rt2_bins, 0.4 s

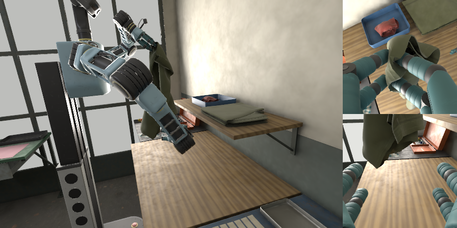R 398 -173 281, 8 99 -14, 100 -9 0, 90, tips 19 -53 131, 19 53 131, -19 53 131, -19 -52 131. L 386 92 699, 69 -16 -71, -40 -90 -18, 0, tips 18 -2 129, 19 -17 131, -19 -20 129, -19 -5 127. Base. Camera 189 -990 589, 24 94 -25, 96 -27 -8

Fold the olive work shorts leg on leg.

0 128 128 128 128 128 128 49 128 128 128 128 128 128 128 128 128 128 128 128 128 128 128 128 128 128 255 128 128 128 128 128 128 128 128 128 128 128 128 128 128 128
